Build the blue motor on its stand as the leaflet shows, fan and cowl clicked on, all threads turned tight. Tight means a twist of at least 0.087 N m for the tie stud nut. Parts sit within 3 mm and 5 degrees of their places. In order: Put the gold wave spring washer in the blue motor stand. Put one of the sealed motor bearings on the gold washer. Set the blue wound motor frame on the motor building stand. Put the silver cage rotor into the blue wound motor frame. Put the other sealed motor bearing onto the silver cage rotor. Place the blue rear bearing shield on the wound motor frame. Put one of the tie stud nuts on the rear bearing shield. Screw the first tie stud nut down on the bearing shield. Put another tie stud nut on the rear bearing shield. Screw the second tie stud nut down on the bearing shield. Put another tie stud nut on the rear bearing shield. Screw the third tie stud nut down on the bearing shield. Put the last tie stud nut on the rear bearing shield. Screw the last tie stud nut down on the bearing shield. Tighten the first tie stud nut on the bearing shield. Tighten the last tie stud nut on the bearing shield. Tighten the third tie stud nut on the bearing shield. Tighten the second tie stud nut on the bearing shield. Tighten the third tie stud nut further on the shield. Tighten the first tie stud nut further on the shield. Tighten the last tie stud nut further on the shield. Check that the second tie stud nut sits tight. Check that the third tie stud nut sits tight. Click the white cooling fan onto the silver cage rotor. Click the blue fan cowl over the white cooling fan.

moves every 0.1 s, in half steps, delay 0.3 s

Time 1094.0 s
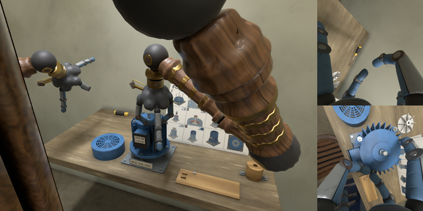C522 R490591422495598519599502514003t500488663i616500677m500511663r373500672e563568346 L396567486506557582411466530024t500522663i644500660m500478663r354500657e298545388

R501502498501498498500t500499500i501500500m500501500r499500500e520482506
Ri501500500e520480506
R501502498500492500500t500498500m500502500r499500499e523478505
R501502498501456498500t500497500m500503500e545456508
R502502497503416495500t500496500m500504500r502500501
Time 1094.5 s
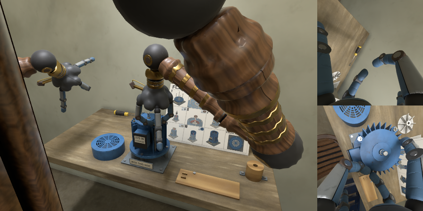C522 R490591422496598520599501515004t500488663i616500677m500511663r374500673e565566347 L396567486506557582411466530024t500522663i644500660m500478663r354500657e298545388

R502500497502398494500t500495501m500504501r502500502e556430518
R501498498498396492500m500503501
R500498500498394489500t500499500i511500494r492500495
R500498500498392484500t500501499i517500491m500501500r488500491e530416553
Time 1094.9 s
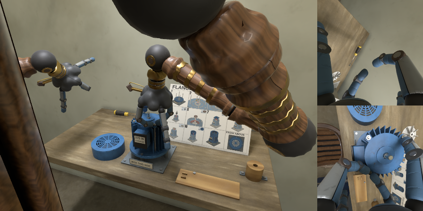C522 R490592422492598519589498546009t500485662i616500677m500513662r374500672e573558349 L396567486506557582411466530024t500522663i644500660m500478663r354500657e298545388

R500498500500390481500i517500490r486500490
R499498497502388479500t500501500i516500489r490500492
R499498497504392479500i513500490r492500494e507420555
R499498497508402481500i510500492r495500496
